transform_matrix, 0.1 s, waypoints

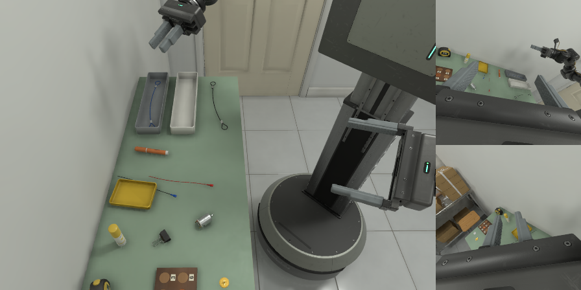R 492 -417 430, 92 13 -37, 10 -99 -9, 26. L 485 82 432, 33 -93 -15, -85 -36 39, 110. Camera 852 139 815, -46 -45 -76, -70 71 0
right matrix: 0.378 0.100 0.921 0.492 -0.048 -0.991 0.128 -0.417 0.925 -0.092 -0.369 0.430; gripper: 0.026
left matrix: 0.418 -0.845 0.332 0.485 0.002 -0.365 -0.931 0.082 0.908 0.390 -0.151 0.432; gripper: 0.110

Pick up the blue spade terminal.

right matrix: 0.404 0.083 0.911 0.497 -0.058 -0.992 0.116 -0.410 0.913 -0.100 -0.396 0.423
left matrix: 0.419 -0.845 0.332 0.487 0.002 -0.365 -0.931 0.082 0.908 0.391 -0.151 0.431
